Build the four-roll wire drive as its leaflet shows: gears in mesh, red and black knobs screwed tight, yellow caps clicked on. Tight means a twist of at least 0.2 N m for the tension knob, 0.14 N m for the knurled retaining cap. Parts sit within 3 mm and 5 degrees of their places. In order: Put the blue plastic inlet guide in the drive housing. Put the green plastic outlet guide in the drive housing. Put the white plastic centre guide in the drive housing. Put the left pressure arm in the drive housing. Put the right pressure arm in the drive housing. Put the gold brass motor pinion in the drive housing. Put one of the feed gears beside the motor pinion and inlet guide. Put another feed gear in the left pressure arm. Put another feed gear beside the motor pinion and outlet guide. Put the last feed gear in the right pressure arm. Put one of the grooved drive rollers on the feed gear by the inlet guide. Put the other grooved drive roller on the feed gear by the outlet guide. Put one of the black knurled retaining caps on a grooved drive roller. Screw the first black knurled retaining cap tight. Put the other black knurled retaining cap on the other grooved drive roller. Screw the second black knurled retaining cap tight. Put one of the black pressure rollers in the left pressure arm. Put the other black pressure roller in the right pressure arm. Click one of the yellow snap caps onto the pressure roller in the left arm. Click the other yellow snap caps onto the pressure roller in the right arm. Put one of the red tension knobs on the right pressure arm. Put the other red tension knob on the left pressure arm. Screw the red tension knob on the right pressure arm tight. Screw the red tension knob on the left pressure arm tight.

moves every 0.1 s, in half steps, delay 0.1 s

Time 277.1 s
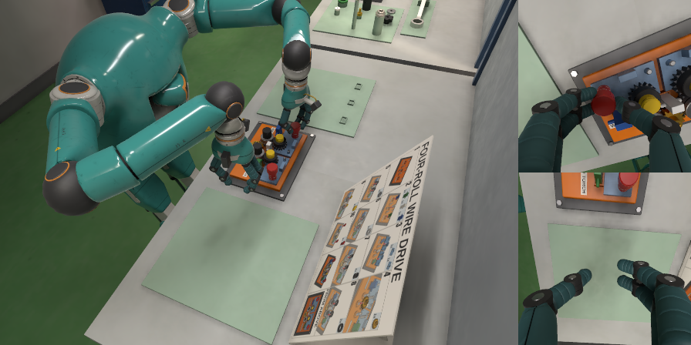C549 R480662380500600500596500471032t500475645i512524646m488524646e416617344 L516681447501600500420500440019t500519645i512482646m488483646e514629522

hold
hold
hold
hold
Lt500486495i500511496m500510497
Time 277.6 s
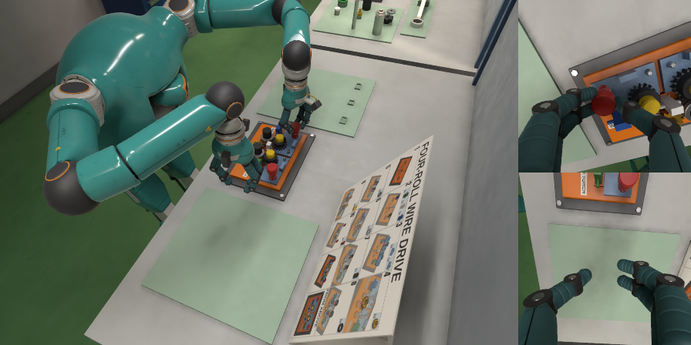C549 R480662380500600500596500471032t500475645i512524646m488524646e416616344 L516681447501600500425500434021t500520645i512482646m488482646e514629522

L500498500t500501500i500501500m500501500
Lt500501500i500499500m500499500
L500496500t500502500i500497500m500498500
L500484500t500503500i500496500m500496500
L500466500
L500440500i500497500m500497500
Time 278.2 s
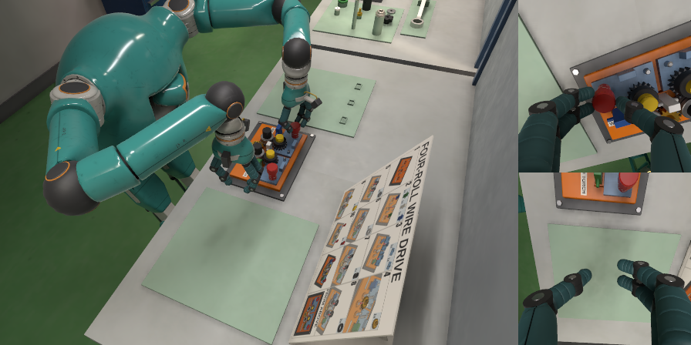C549 R480662380500600500596500471032t500475645i512524646m488524646e416617344 L516677447501600500425500434028t500524645i512478647m488478646e514627522

L502422504m500498500
L505416526t500501500i500498500m500498500
L512422554e492442547
L520450583501500502500t500501500e489452576
